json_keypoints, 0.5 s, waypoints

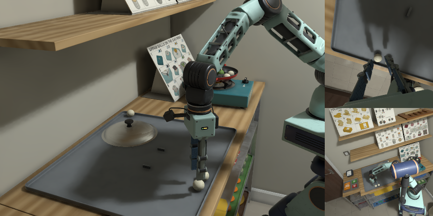R 119 547 77, 0 -1 -100, 90 -43 0, 42. Base. Camera -445 1084 595, 74 -55 -39, -60 -80 -2
{"arm": {"points": [119.0, 547.7, 196.7, 91.1, 560.2, 76.5, 147.5, 533.6, 76.8]}, "base": [0.0, 0.0, 0.000]}

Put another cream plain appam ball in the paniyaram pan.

{"arm": {"points": [115.9, 550.6, 193.2, 87.9, 563.5, 73.2, 144.3, 537.0, 73.3]}}
